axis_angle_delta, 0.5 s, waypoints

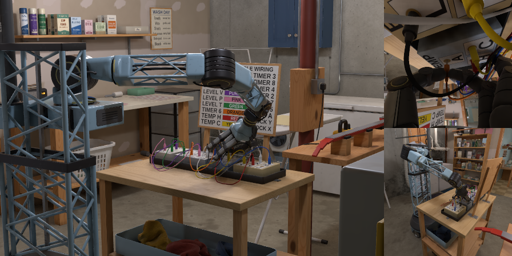R 763 -247 88, 22 55 -81, -87 49 10, 3, tips 0 -16 160, 30 95 176, 0 10 162, -30 108 171. Base. Camera -1437 -1426 607, 83 53 -16, 53 -85 -1

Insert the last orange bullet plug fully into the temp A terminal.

position: 0.0 0.0 -0.9; rotation: 0.78 0.62 -0.03 1.2; gripper: 0.0; thumb: 0.0 2.4 -1.8; index: 0.0 -0.1 0.1; middle: 0.0 -3.7 -3.1; ring: 0.0 0.0 0.0
base: 0.0 0.0 0.0
